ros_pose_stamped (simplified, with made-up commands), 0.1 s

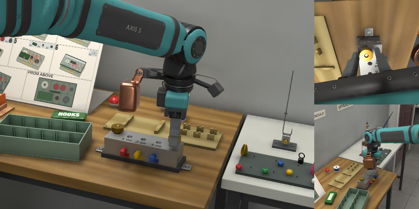R 657 -24 70, 0 0 -100, -84 -54 -1, 38. Camera -188 -631 581, 73 57 -39, 64 -77 6
pose: {position: {x: 0.6569, y: -0.0239, z: 0.0698}, orientation: {x: -0.878, y: 0.478, z: -0.001, w: 0.002}}
gripper: {position: 0.0376}

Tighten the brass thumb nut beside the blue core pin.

pose: {position: {x: 0.6578, y: -0.0238, z: 0.0706}, orientation: {x: -0.927, y: 0.376, z: 0.001, w: -0.002}}
gripper: {position: 0.0236}
